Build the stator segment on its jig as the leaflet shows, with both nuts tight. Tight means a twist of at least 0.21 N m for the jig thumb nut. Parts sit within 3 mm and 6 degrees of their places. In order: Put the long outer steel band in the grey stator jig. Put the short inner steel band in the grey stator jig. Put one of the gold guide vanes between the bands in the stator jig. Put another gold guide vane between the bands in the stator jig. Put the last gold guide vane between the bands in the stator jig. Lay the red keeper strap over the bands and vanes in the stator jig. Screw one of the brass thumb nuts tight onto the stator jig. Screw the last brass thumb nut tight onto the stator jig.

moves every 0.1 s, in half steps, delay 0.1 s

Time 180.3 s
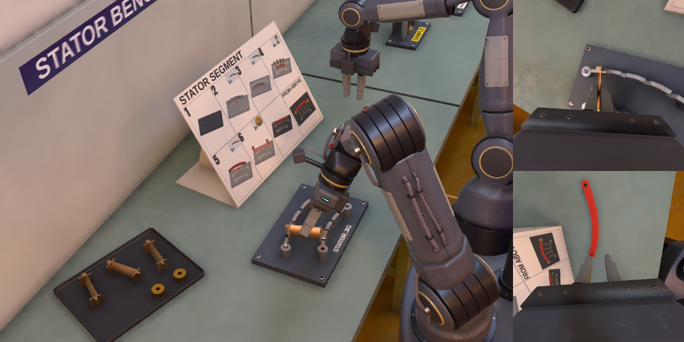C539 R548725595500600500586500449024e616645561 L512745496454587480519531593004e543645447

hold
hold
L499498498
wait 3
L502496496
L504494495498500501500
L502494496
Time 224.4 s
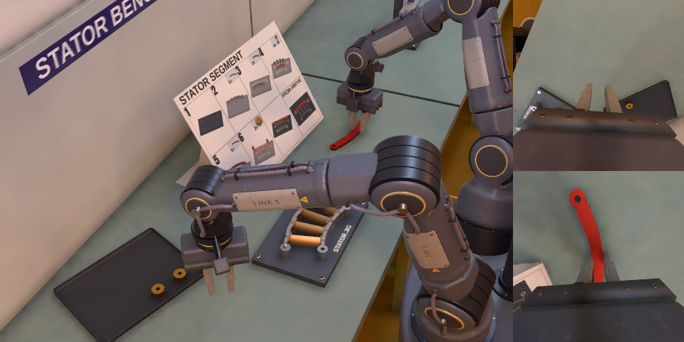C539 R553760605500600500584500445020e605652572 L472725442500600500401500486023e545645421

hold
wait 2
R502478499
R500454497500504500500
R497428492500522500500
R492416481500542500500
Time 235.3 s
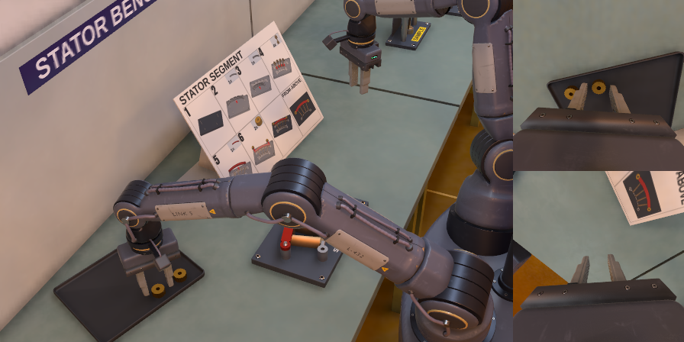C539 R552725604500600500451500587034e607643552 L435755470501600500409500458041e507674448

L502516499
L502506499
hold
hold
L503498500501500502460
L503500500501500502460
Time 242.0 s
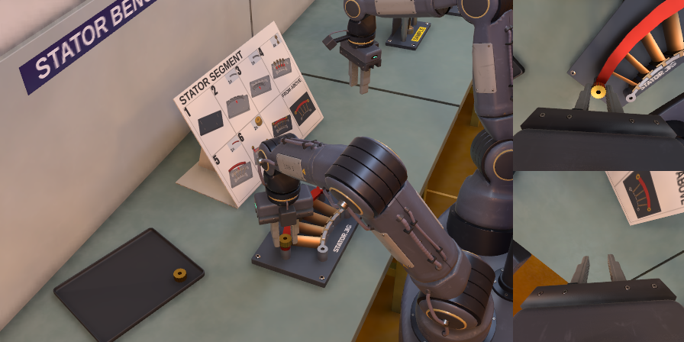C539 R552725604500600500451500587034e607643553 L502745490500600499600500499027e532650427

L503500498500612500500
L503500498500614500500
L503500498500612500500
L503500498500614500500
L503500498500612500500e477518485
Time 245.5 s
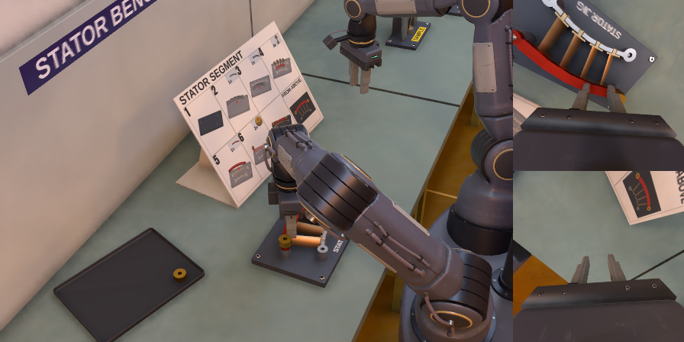C539 R552725604500600500451500587034e607643553 L507746498500600501501501400033e523656427

L497496458
L483496466
L468496479
L458496493
L458496503
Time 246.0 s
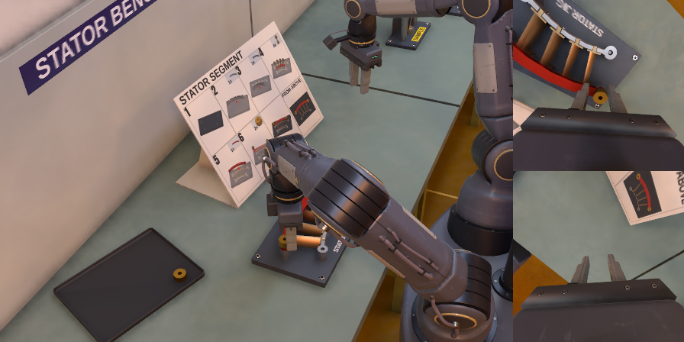C539 R552725603500600500451500587034e606643553 L502746491501600500502500400034e525656423

L468496510
L477496523
L491496536
L506496543
L523496535
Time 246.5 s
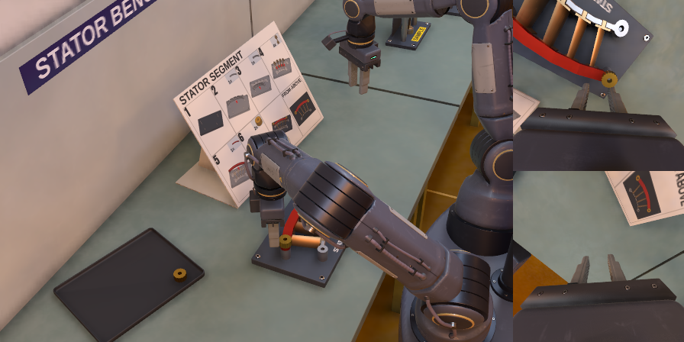C539 R552725604500600500451500587034e607643552 L496746496499600499501499400034e520658427

L536498519
L546498506
L545498495
L537498486
L525496473
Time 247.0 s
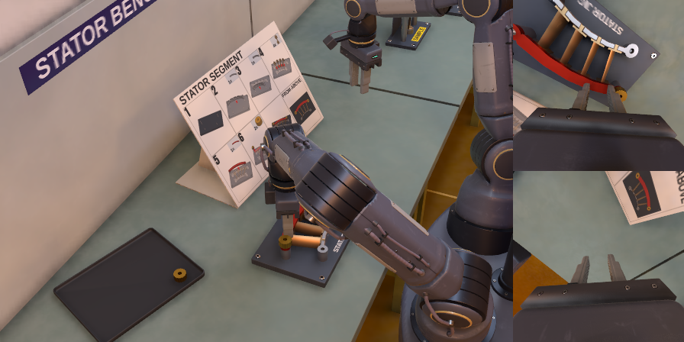C539 R552725604500600500451500587034e607643553 L504746500499600501501501400033e522657429

L513496463
L499496457
L484496464
L468496476
L463498490
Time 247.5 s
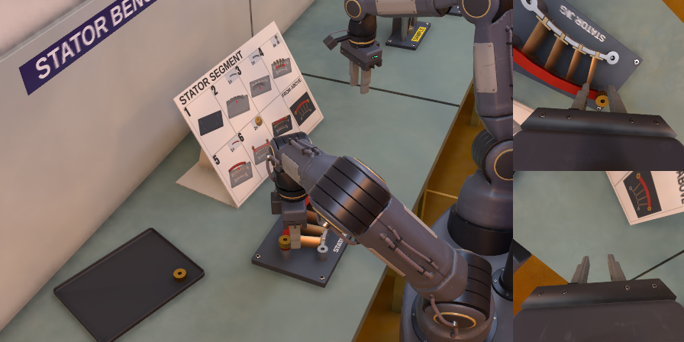C539 R552725604500600500451500587034e607643553 L505746491501600500502500400035e526655423

L478500493
L496500491501486502500
L501498492501444502500
L503498498500410500500
L502500499500398500500
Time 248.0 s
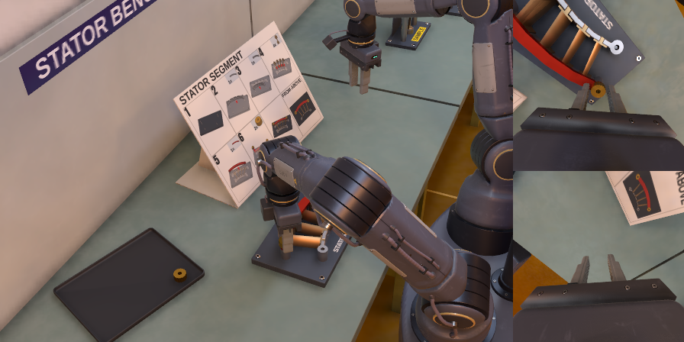C539 R552725604500600500451500587034e607643553 L502746490500600500539500408034e527653424

L502500499500398500500
L502498499500396500500
L502498499500396500500e509494509
L502498499500396500500
L502498499500396500500
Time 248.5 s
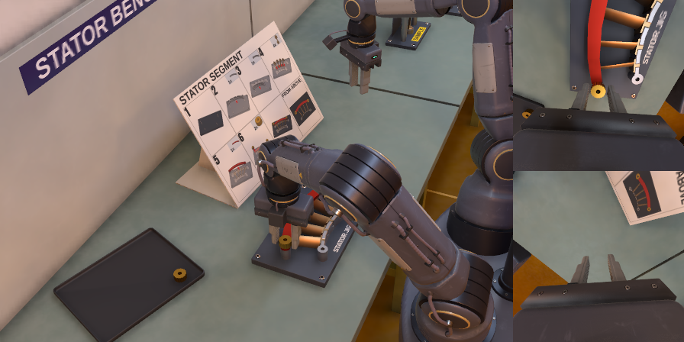C539 R552725604500600500451500587034e607643553 L502746490500600500598500480034e531651427

L502498499500394500500
L502500499500394500500
L502500499500398500500
L502498499500396500500
L502498499500394500500
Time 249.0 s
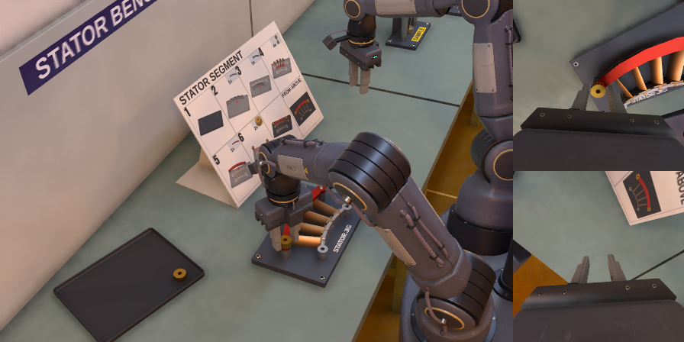C539 R552725604500600500451500587034e607643553 L502746490500600500571500571034e535648430

L502498499500396500500
L502498499500396500500
L502498499500414500466
L500498497500452500500
hold
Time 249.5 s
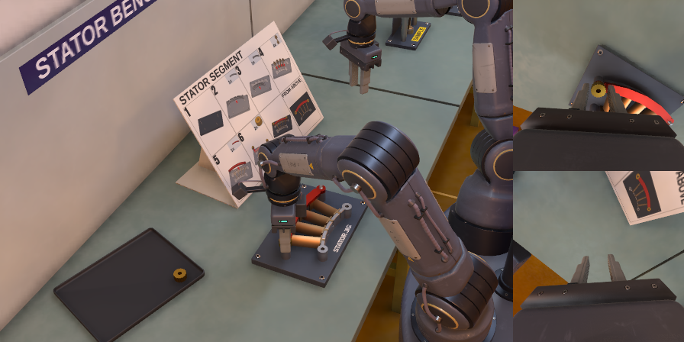C539 R552725604500600500451500587034e607643553 L502746490500600500499500600034e537647433

L502500499
hold
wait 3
L502500499500532500500
L502500499500564500500
L502500499500576500500
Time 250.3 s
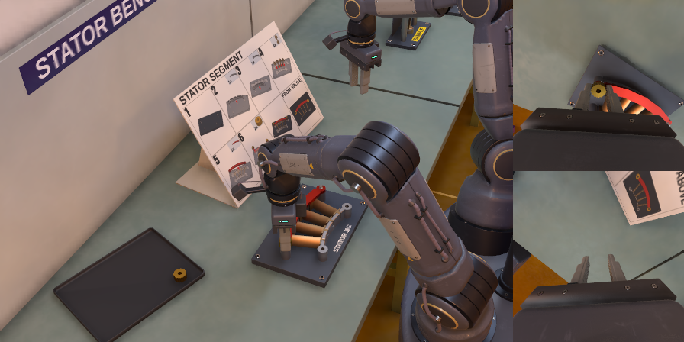C539 R552725604500600500451500587034e607643553 L502746490500600500508500600026e537647433

L502500499500574500500
L502500499500574500500
L502500499500576500500
L502500499500576500500
L502500499500576500500e485508489
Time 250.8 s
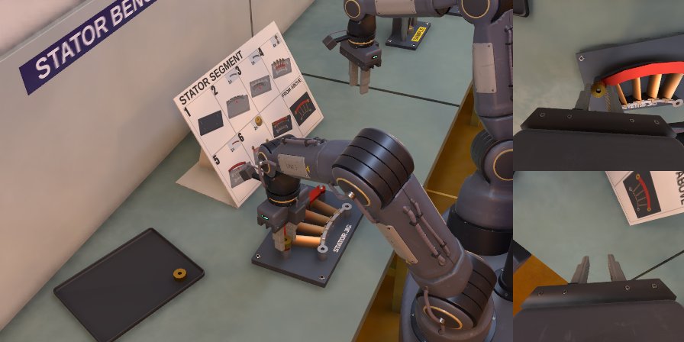C539 R552725604500600500451500587034e607643553 L502746490500600500576500565026e534648430

L502500499500576500500
L502500499500578500500
L502500499500576500500
L503500500500572500500
L503500500500554500500
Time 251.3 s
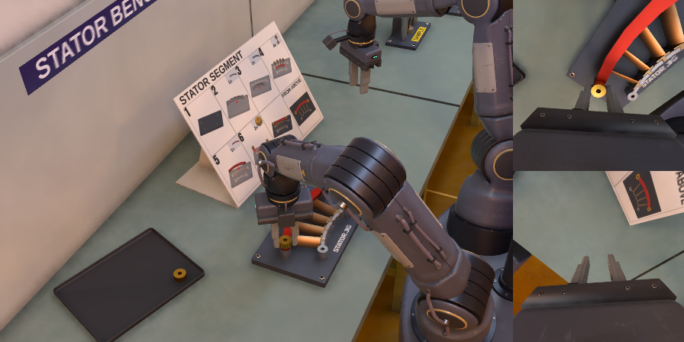C539 R552725604500600500451500587034e607643553 L502746490500600500600500499026e531650427

L503500500500536500500
L502498499500496500500
hold
hold
L502498499500500500500
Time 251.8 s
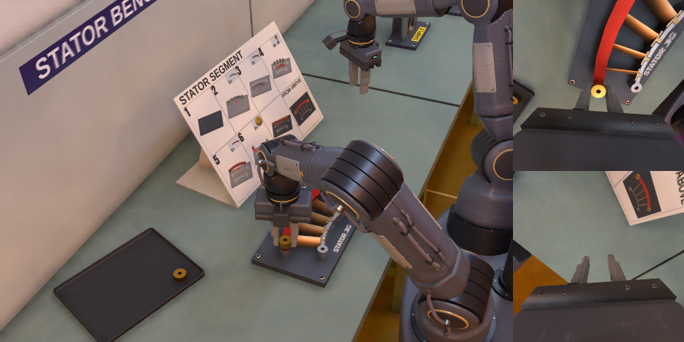C539 R552725604500600500451500587034e607643553 L502746490500600500599500486026e531650427

hold
L502498499500502500500
L502498499500528500500
L502498499500558500500
L502498499500550500500
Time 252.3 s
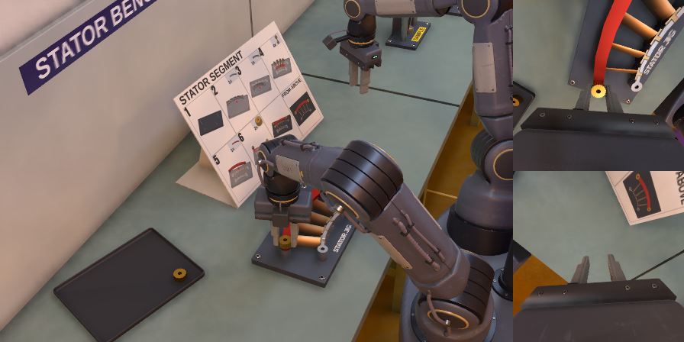C539 R552725604500600500451500587034e607643553 L502746490500600499596500472026e530651427

L502498499500524500500
hold
hold
L502498499500530500500
L502498499500556500500
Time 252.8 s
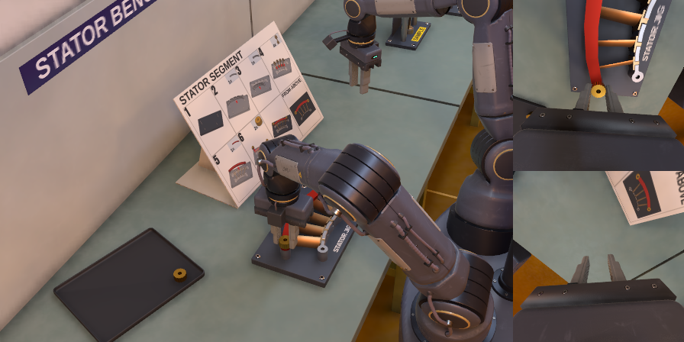C539 R552725604500600500451500587034e607643553 L502746490500600499590500456026e530651426

L502498499500542500500
hold
hold
L502498499500510500500
L502498499500518500500
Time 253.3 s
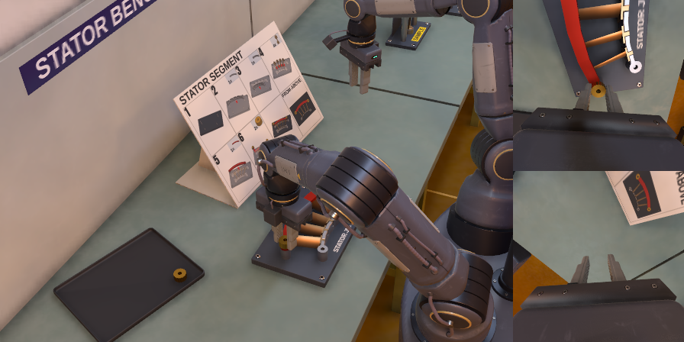C539 R552725604500600500451500587034e607643553 L502746490500600499575500434026e529652426

hold
hold
hold
L502498499500504500516
hold
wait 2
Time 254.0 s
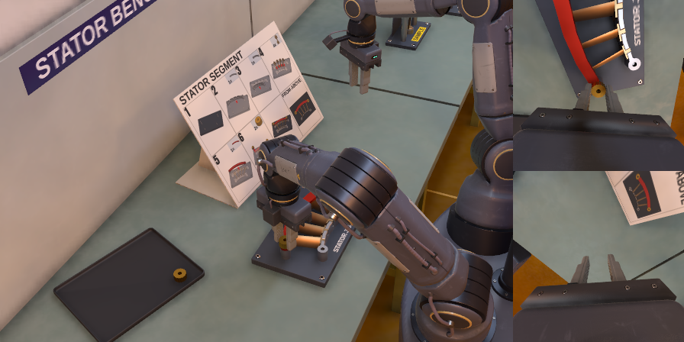C539 R552725604500600500451500587034e607643553 L502746490500600499570500429027e529652425

hold
hold
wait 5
L500500497
hold
hold
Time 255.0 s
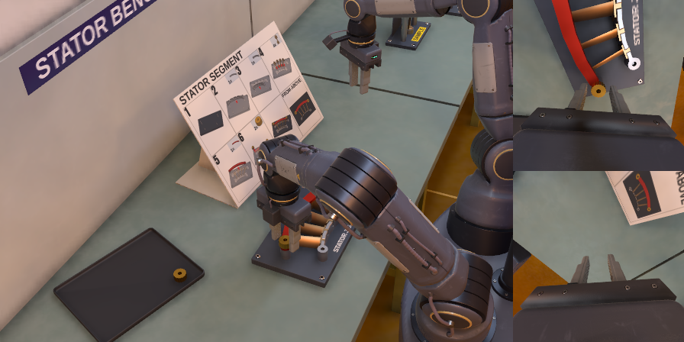C539 R552725604500600500451500587034e607643553 L502746490500600499570500428042e529652425

hold
L502478499
L496460498501496502500
L471454494501478502500
L440460489500460500500
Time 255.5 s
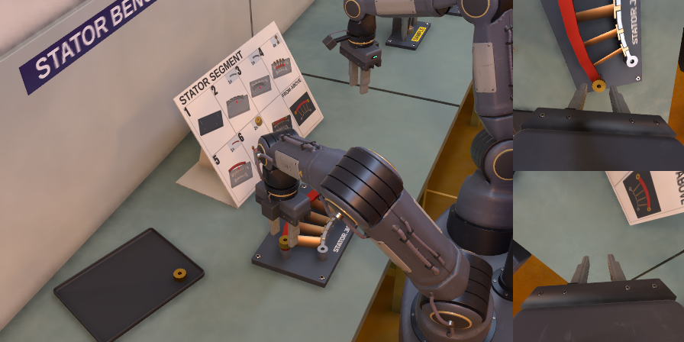C539 R552725604500600500451500587034e607643553 L499739489499600500574501433042e531651424

L415476484502448499500
L402490484502444499500
L401498482500444500500
L401500482498444501500
L400500480498442501500
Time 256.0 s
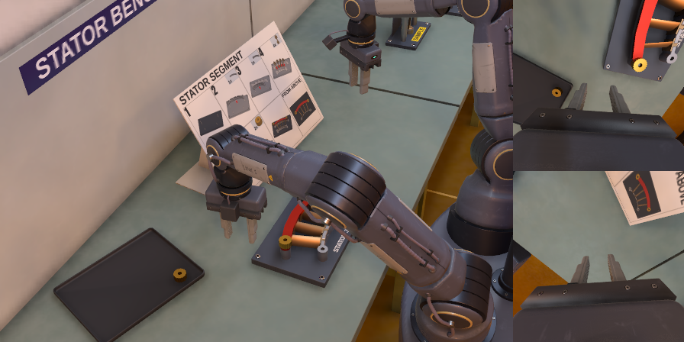C539 R552725604500600500451500587034e607643553 L474736485500600500598500478042e523656428

L401502482501442502500
L402510484501442502500
L410522483501444502500
L426542486500448503500
L453554492498456501500
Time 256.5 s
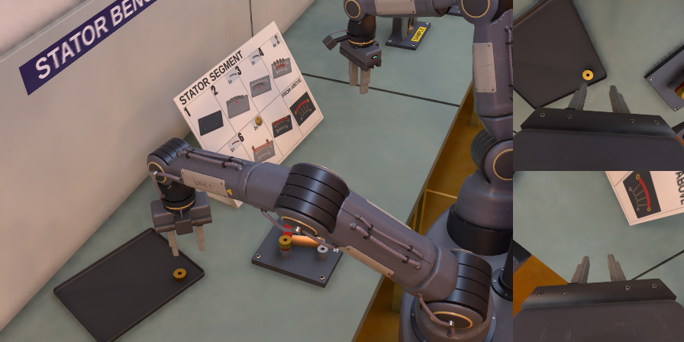C539 R552725604500600500451500587034e607643553 L449742480500600500595500531042e511667435

L478548496500472500500
L495536496
L503518498501498502500
hold
hold
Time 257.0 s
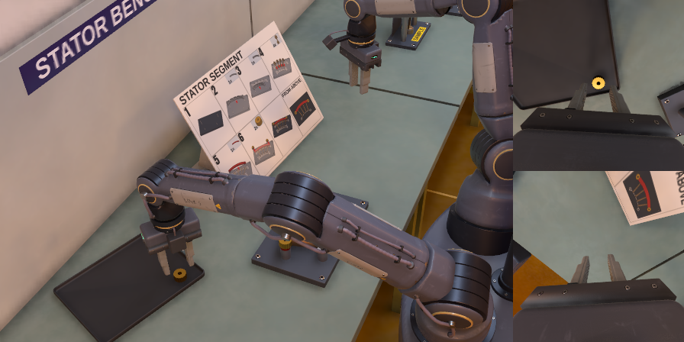C539 R552725604500600500451500587034e607643552 L446750479500600500590500543042e508671437

hold
hold
hold
L501498502
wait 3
L503510498e492508496
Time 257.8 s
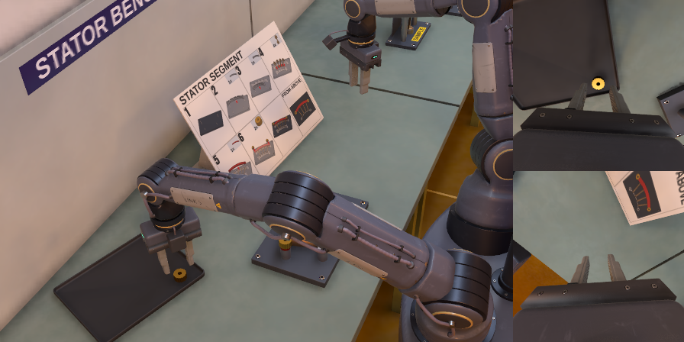C539 R552725604500600500451500587034e607643553 L446750480500600500590500543042e508671437

L503524498
L502530499
L502528499498500501500
L502522499
L502516499
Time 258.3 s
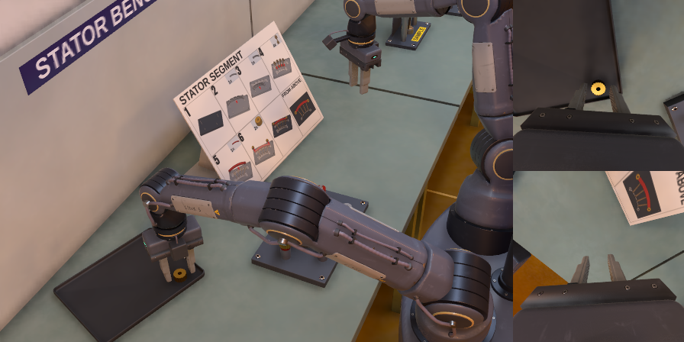C539 R552725604500600500451500587034e607642553 L446757480500600499590500543042e507673437

L502508499
hold
hold
L502498499500500500460
L502498499500500500460
L502498499500500500460
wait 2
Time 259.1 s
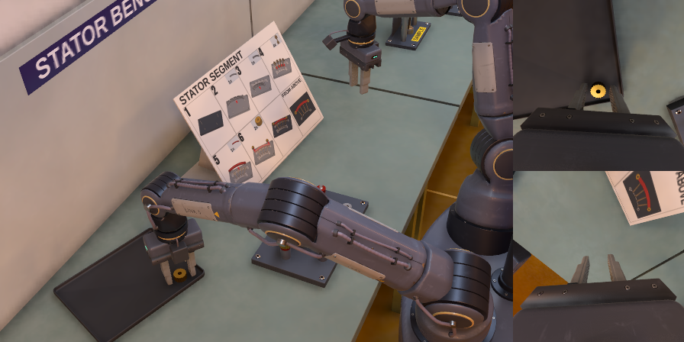C539 R552725604500600500451500587034e607642553 L446758480500600499590500543027e506673437

L502498499500500500473
hold
hold
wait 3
L502478499
L503454500500498500500
